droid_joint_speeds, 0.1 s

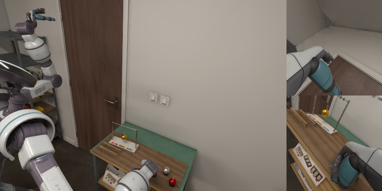R joints 2 61 20 98 88 -60 -37, 535 -592 7, -3 8 -100, 87 49 1, 0, tips 24 49 132, 28 64 134, 9 55 82. L joints 110 21 5 115 -9 -91 67, 590 454 986, 99 -5 12, 0 -92 -40, 119, tips 21 14 152, 30 -130 154, 6 -130 154. Torso joints 478. Base. Camera -165 -983 1016, 76 48 -43, 56 -82 7

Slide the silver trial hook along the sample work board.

[0.00, 0.00, 0.00, 0.00, 0.00, 0.00, 0.00, 1.00, 0.000, 0.000, 0.000, 0.000, 0.000, 0.000, 0.000, 0.000, 0.000, 0.00, 0.00, 0.00, 0.00, 0.00, 0.00, 0.00, 0.00, 0.000, 0.000, 0.000, 0.000, 0.000, 0.000, 0.000, 0.000, 0.000, 0.000, 0.000, 0.000, 0.00]
